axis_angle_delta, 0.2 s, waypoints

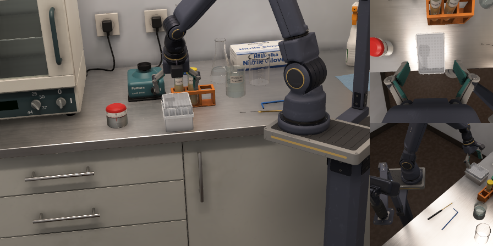R 491 54 117, 29 -29 -91, -71 -70 0, 96. Camera -578 1256 749, 60 -69 -42, -77 -64 -6

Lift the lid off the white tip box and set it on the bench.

position: 0.2 -0.2 -0.7
